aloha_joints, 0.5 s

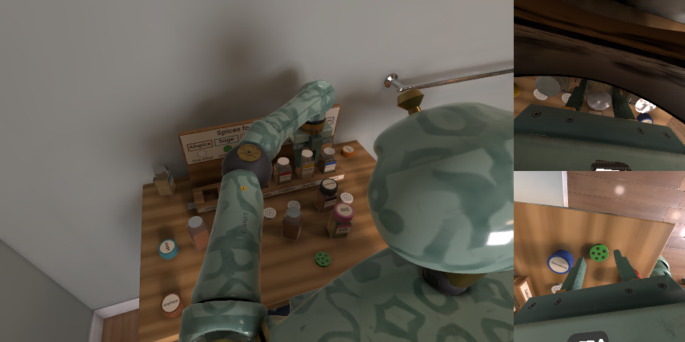R joints 97 74 -83 135 -127 112 -86, 384 -297 39, 0 0 -100, -94 -34 0, 51. L joints 112 -14 -95 42 136 -110 91, 583 -88 86, 1 0 -100, -1 -100 0, 43. Torso joints 219. Base. Camera 60 209 609, 70 -19 -69, -28 -96 -2
[1.947, -0.253, -1.660, 0.729, 2.372, -1.928, 1.596, 0.39, 1.694, 1.292, -1.440, 2.354, -2.219, 1.962, -1.504, 0.47, 0.219, 0.000, 0.000, 0.000]

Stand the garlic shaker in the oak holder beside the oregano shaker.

[1.926, -0.252, -1.666, 0.733, 2.347, -1.907, 1.587, 0.32, 1.694, 1.292, -1.440, 2.353, -2.219, 1.962, -1.504, 0.47, 0.219, 0.000, 0.000, 0.000]
